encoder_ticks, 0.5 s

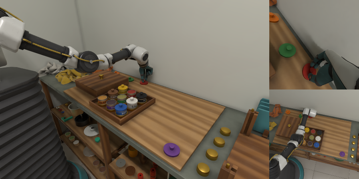R joints 50 21 45 29 -61 -26, 650 -419 43, 0 0 -100, 99 13 0, 21, tips 15 28 124, 24 63 126, 7 65 125, -10 40 66, -22 39 60. Torso joints 352. Base. Camera -217 -825 456, 78 43 -45, 47 -88 -3
2618,2290,2561,2381,1353,1755,21,15,28,124,24,63,126,7,65,125,-10,40,66,-22,39,60,352,0,0,2048

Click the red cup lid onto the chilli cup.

2619,2288,2543,2383,1369,1747,0,15,29,124,24,53,126,7,54,125,-10,40,66,-21,39,60,352,0,0,2048
